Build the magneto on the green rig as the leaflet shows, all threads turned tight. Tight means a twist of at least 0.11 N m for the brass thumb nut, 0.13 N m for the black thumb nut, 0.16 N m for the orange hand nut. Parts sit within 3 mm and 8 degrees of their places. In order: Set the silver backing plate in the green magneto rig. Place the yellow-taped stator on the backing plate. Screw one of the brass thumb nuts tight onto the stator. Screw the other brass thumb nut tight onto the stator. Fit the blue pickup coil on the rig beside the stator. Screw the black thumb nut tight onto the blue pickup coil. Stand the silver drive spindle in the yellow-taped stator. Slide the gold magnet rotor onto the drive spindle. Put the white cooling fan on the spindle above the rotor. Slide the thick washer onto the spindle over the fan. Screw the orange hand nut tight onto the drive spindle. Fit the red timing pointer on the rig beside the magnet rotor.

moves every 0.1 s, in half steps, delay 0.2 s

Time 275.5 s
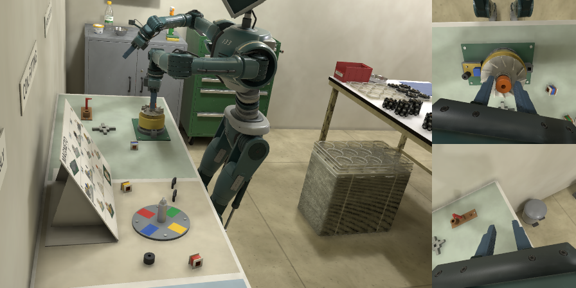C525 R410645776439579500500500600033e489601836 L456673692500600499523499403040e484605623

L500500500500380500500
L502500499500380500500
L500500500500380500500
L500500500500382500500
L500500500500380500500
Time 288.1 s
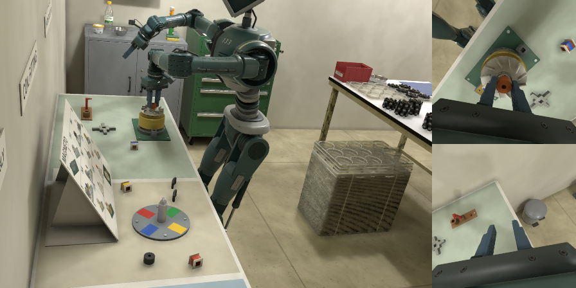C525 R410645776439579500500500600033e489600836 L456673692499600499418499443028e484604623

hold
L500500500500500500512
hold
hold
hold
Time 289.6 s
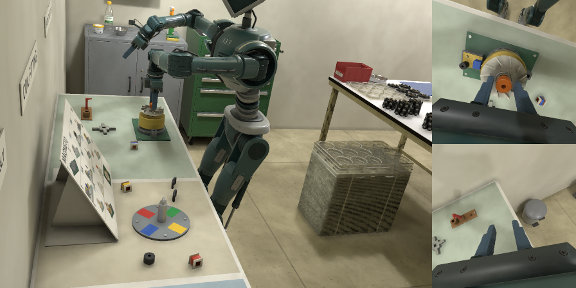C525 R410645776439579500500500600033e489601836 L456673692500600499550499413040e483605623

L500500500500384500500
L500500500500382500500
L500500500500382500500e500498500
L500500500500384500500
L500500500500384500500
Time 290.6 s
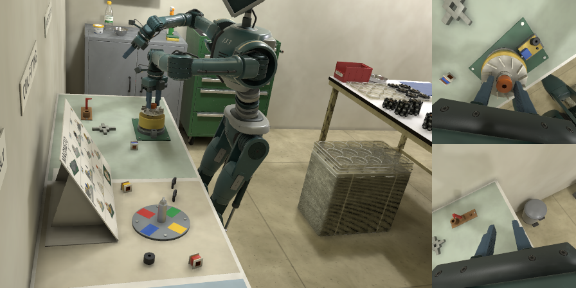C525 R410645776439579500500500600033e489600836 L456673692500600500544500590040e484606622

L501500502498384501500
L501500502500384500500
L500500500500382500500
L499500498500382500500
L499500498500384500500
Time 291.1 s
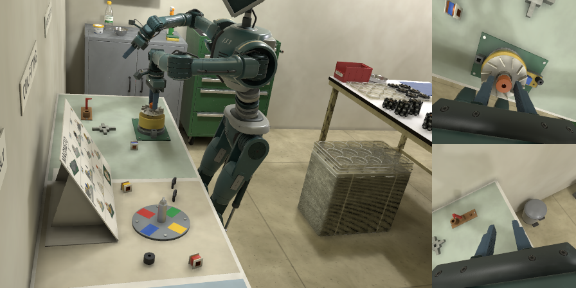C525 R410645776439579500500500600033e489600836 L456673692499600499441500581040e484606622

L500500500500384500500e499496498
L500500500500408500500
L500500500500454500500
hold
hold
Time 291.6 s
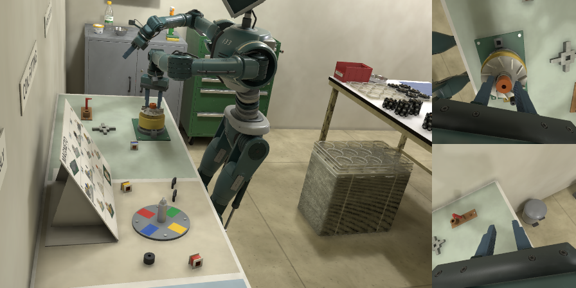C525 R410645776439579500500500600033e489601836 L456673692499600499400499510040e484606622

L500500500500500500460
hold
hold
hold
L500500500500508500500
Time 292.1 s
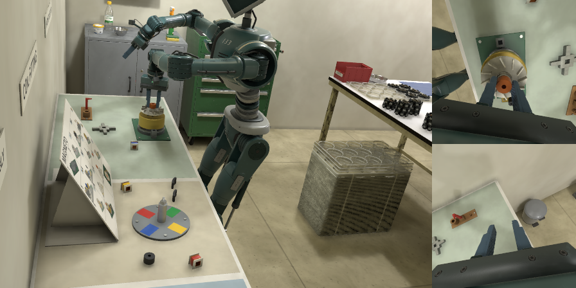C525 R410645776439579500500500600033e489601836 L456673692499600499400499509028e484606622

L500500500500548500500
L500500500500592500500
L500500500500612500500
L500500500500616500500
L500500500500616500500
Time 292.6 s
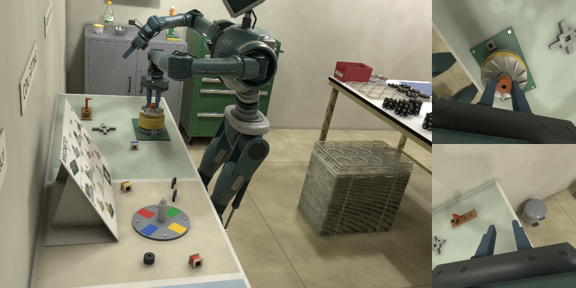C525 R410645776439579500500500600033e489601836 L456673692499600499420500561028e484606622

L500500500500616500500
L502500499500616500500e501492502
L502500499500616500500
L502500499500618500500
L500500500497618499500
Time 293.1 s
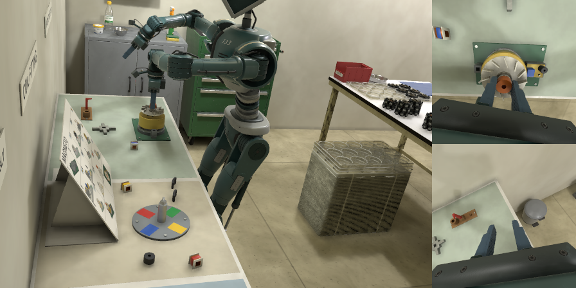C525 R410645776439579500500500600033e489601836 L456673692499600500515500599028e484605622

L500500500497616499500
L502500499500616500500
L501500497500616500500
L501500497500618500500e499492503
L500500500500620500500
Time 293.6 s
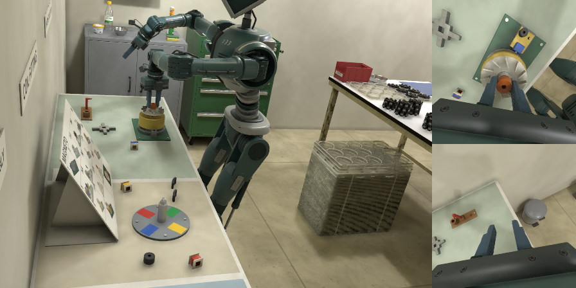C525 R410645776439579500500500600033e489601836 L456673692500600500594500535029e484606622

L499500503500622500500
L501500502500620500500
L500500500500612500500
L500500500500570500500
L500500500500530500500
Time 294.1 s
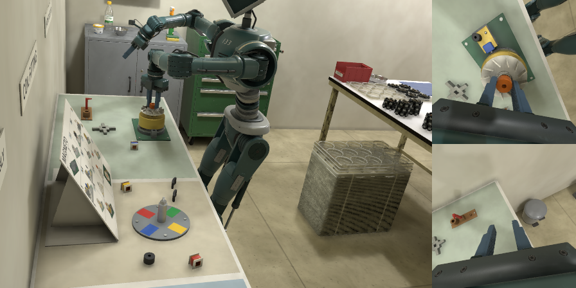C525 R410645776439579500500500600033e489601836 L456673692499600499577500436029e484605623

hold
hold
L502500499500544500500
L502500499500588500500
L502500499499606498500
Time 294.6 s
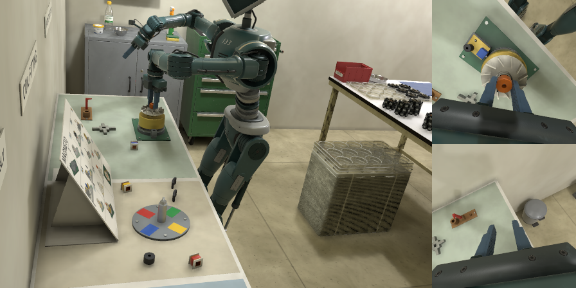C525 R410645776439579500500500600033e489601836 L456673692499600499559500419029e484605623

L502500499499602498500e500492500
L502500499500566500500
L500500500500528500500
hold
hold
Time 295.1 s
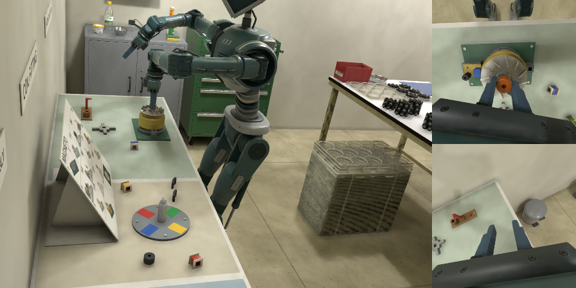C525 R410645776439579500500500600033e489601836 L456673692500600499497499400029e484604623

L499500498498484501500
L499500498498470501500
L499500498500476500500
hold
hold
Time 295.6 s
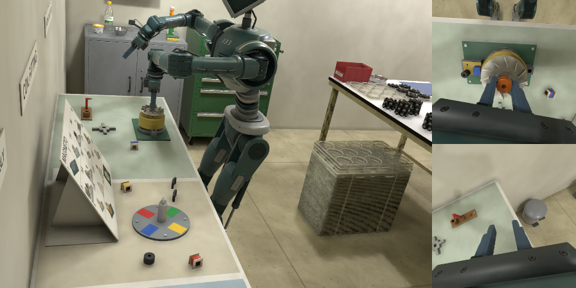C525 R410645776439579500500500600033e489601836 L456673692500600499511500401028e484604623

R500500500500500500497 L500500500498500501511
hold
hold
hold
R498502496 L500496500
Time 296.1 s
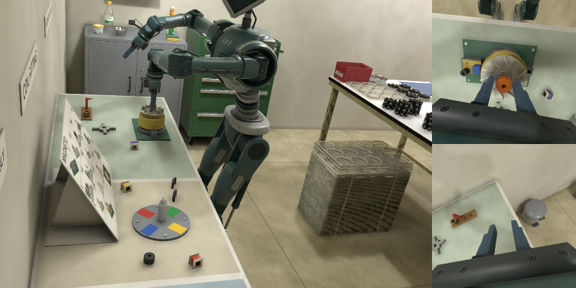C525 R410645776439579500500500600030e489601836 L456673692500600499511499401039e483604623

R492506479501498497500 L502480499500498500500
R482514458501494493500 L501462493501492497500
R470522432502490490500 L502464472502470495500
R462528412502488486500 L502474450502446490500
R458532398501486484500e413474422 L504482440505434487500
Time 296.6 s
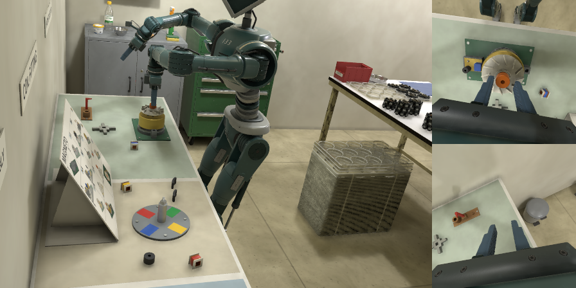C525 R406648768442582498496500600030e480598831 L456667689501600499521499402039e485601620

R456534395501486484500 L505484437507432488500
R456532395502486486500 L506486439508432489500
R458534394502486486500 L504486440508430489500
R458534394502486486500 L502486439508430489500
R457532397504486485500 L500486440510432493500e555498444
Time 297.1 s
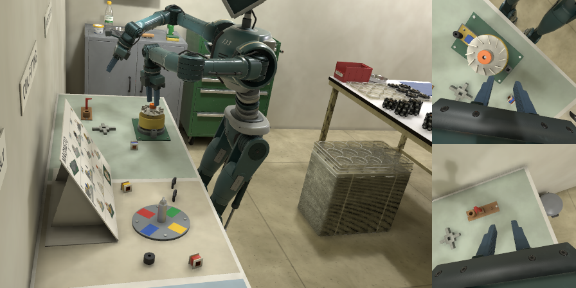C525 R395657740456589493483499599030e458595806 L458663673509599510575500434039e496602605

R459534411503488488500 L501486442513432494500e561494446
R466536430502490490500 L500486440513430496500
R475538461 L500484440512430497500
R482532486499498498500 L498484441513432498500
R491522500 L498486441513432500500
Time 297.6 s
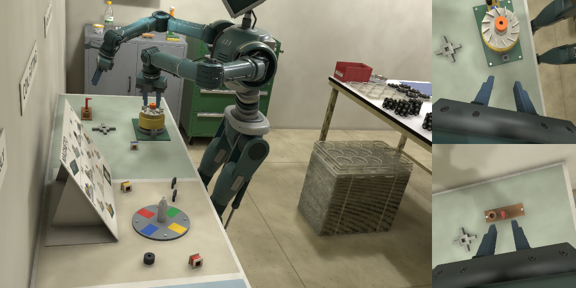C525 R385667718467594492473499596030e449601782 L458659656502597525600500493039e512601591

L497486439512432503500
L496484437512432503500
L494484436512430506500
L494486436510430506500
L495486434509432509500
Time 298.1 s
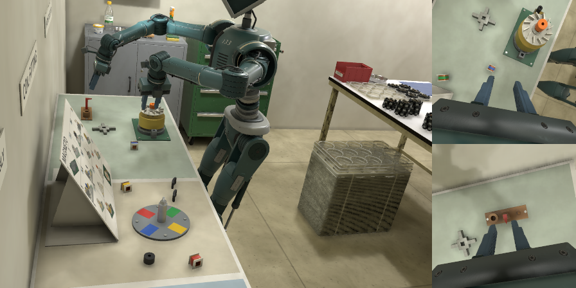C525 R384670718467594491473500596030e448603781 L457655639480593532584499555039e533603582

L494484432509432509500e565498488
L494484432507430510500e558498492
L495486429505430511500e551502495
L497488428505430511500e547504497
L498486428503430512500
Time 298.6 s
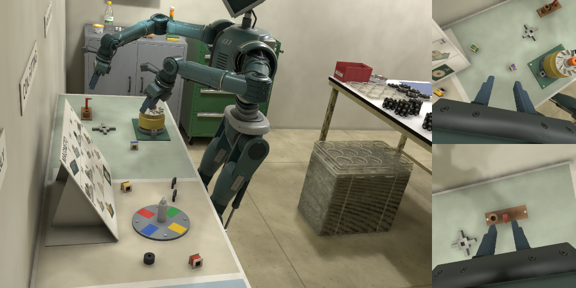C525 R384670718467594491473500596030e448603781 L456651621455588516534500594039e549603580

L498484428502430513500
L498484428500432513500
L501486428497434512500
L502488439496444511500
L502490453497456508500
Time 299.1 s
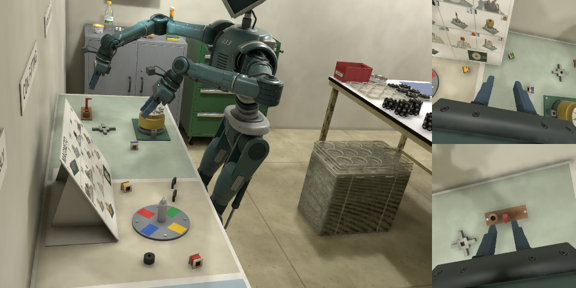C525 R384669718467594491473500596030e448603781 L456647601444581484472500596039e556604579

L500494473499474503500
hold
hold
hold
R495514498
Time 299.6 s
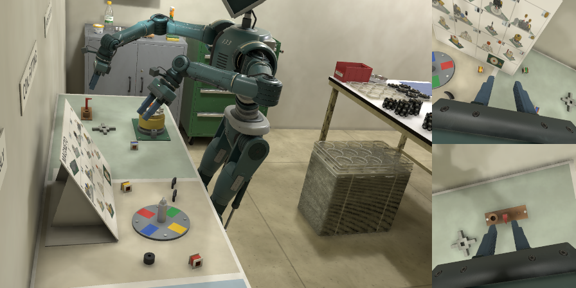C525 R384670718467594491473500596030e448603781 L456645595446579471452499588039e555604579

R488530499500502500500
R484544499
R481546498498502501500
R485542496498502501500
R487536495
